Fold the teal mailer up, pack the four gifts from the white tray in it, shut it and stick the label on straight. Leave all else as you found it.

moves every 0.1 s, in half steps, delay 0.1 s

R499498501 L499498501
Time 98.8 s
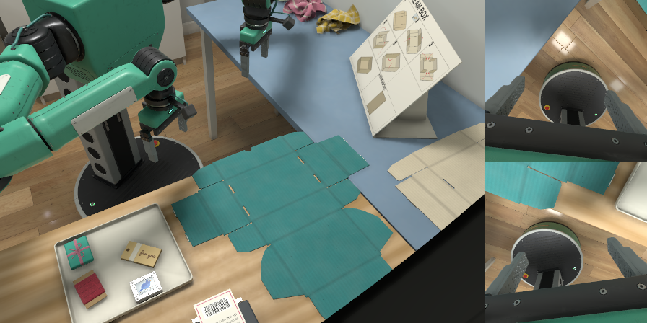C547 R457665415500600500452500412110e386621357 L511661495500600500452500412110e532619585

B503501495
B510504483
B521508467
B531511452
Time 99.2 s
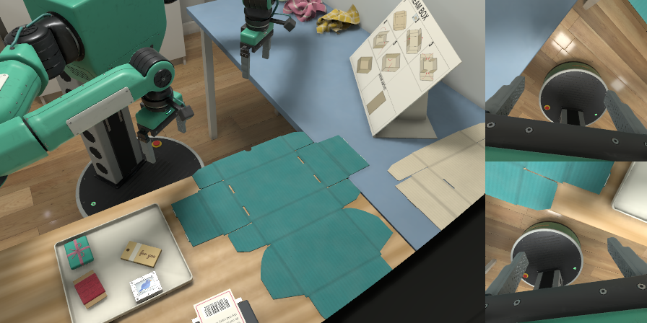C547 R456664413500600500449500414110e385621357 L513661491500600500449500414110e535619582

B538514441
B543515433
B545516429
B545515429
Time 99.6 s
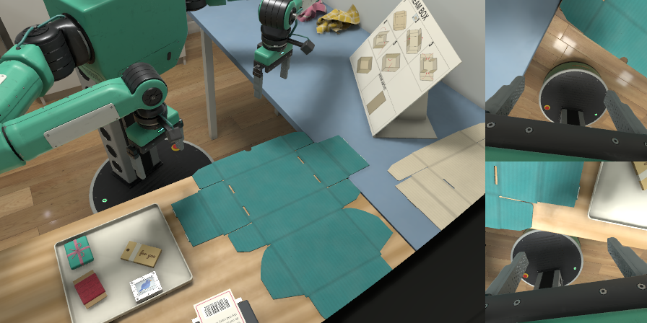C547 R454665399499600500435500424110e374621357 L523661466499600501435500424110e559619554

B541514435
B536513443
B527510456
B517506472
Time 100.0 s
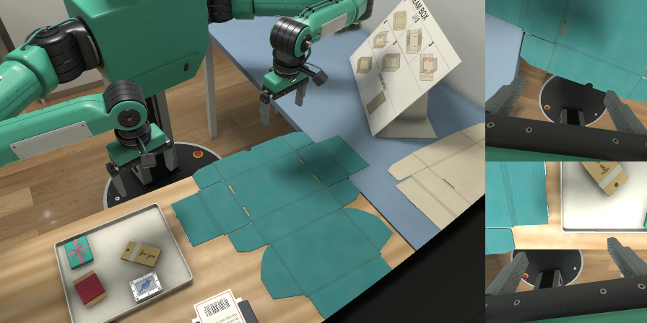C547 R448665385499600501422500437110e361621359 L529662439500600501422500437110e581619517

hold
hold
hold
hold
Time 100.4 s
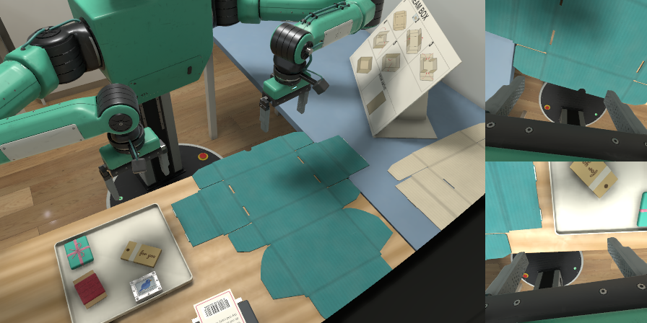C547 R446664384500600500420500440110e358621360 L528661435500600501420500440110e585619507

hold
hold
hold
hold
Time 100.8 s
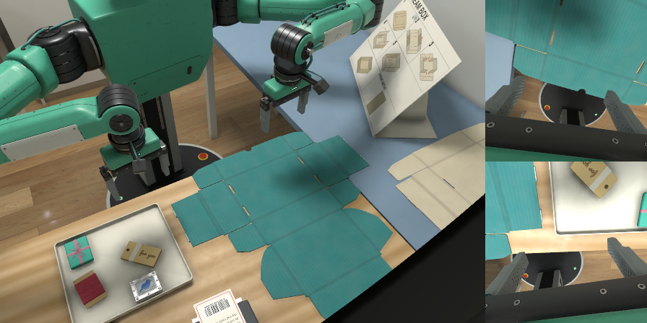C547 R446665383500600500420500440110e358621360 L529661434500600501420500440110e585619507

R501498503
R504498506503502499500
R509500515508506497500
R517500522511512494500
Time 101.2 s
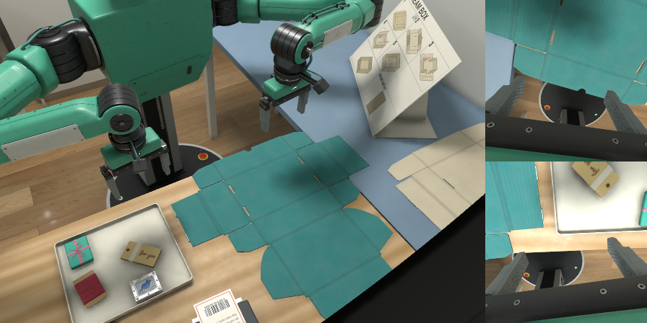C547 R447664384500600502419501441110e359621360 L529661435500600501420500440110e585619507

R525498532516516492500e514498497
R532496542521520491500e515498495
R538492549527524492500e518500494
R546488556534530491500e518502494
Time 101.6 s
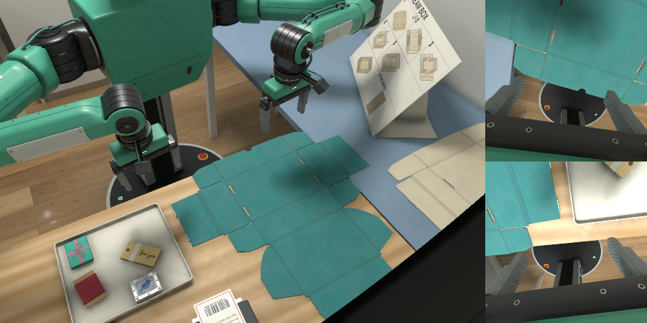C547 R453664391506599514413513453110e360621359 L529661435500600501420500440110e585619507

R552482563541536491500e524504495
R558474570545542495500e523504492
R562466574551546497500e531504493
R569456574558552501500e526504494
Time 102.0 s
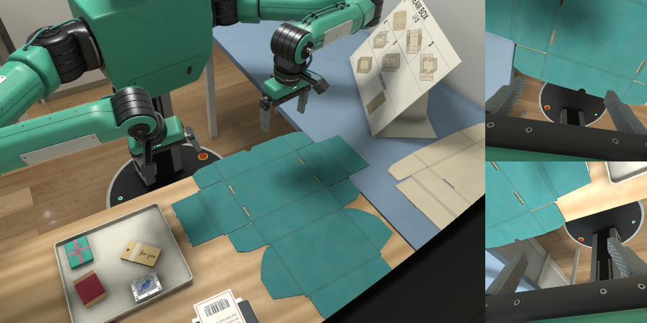C547 R464660404518590540405526484110e365622358 L529661435500600501420500440110e585619507

R575444575565556506500e531504493
R579432570573558513500e535506493
R584422563579560518500e537508494
R589414551585562525500e537512494
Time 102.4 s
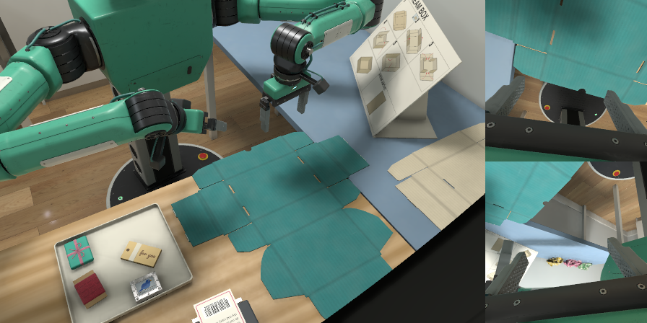C547 R480648419535566567407514534110e372622357 L529661435500600501420500440110e585619507

R593408537591562532500e539510495
R597406521599562539500e541510495
R599410502603560545500e545512497
R603414482608558552500e546512500
